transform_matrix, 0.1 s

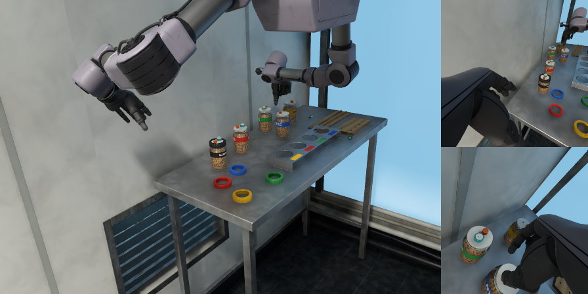R 399 -440 170, 4 4 -100, 32 -95 -2, 16, tips 15 24 125, 22 68 126, 5 43 74, -11 40 66, -27 38 59. L 351 330 321, -32 -38 -87, -77 64 0, 96, tips 15 12 123, 26 -105 124, 5 -106 125, -16 -106 122, -40 -102 103. Base. Camera -558 982 687, 63 -67 -39, -75 -66 -7
right matrix: 0.947 0.319 0.043 0.399 0.318 -0.947 0.041 -0.440 0.054 -0.025 -0.998 0.170; gripper: 0.016; thumb: 0.015 0.024 0.125; index: 0.022 0.068 0.126; middle: 0.005 0.043 0.074; ring: -0.011 0.040 0.066; little: -0.027 0.038 0.059
left matrix: -0.555 -0.766 -0.323 0.351 -0.666 0.642 -0.380 0.330 0.499 0.004 -0.867 0.321; gripper: 0.096; thumb: 0.015 0.012 0.123; index: 0.026 -0.105 0.124; middle: 0.005 -0.106 0.125; ring: -0.016 -0.106 0.122; little: -0.040 -0.102 0.103
base: 0.000 0.000 0.000

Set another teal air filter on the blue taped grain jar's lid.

right matrix: 0.993 0.090 -0.078 0.378 0.089 -0.996 -0.013 -0.434 -0.079 0.006 -0.997 0.168; thumb: 0.015 0.025 0.124; index: 0.023 0.068 0.126; ring: -0.012 0.041 0.065
left matrix: -0.555 -0.767 -0.323 0.351 -0.666 0.642 -0.380 0.331 0.499 0.004 -0.867 0.321
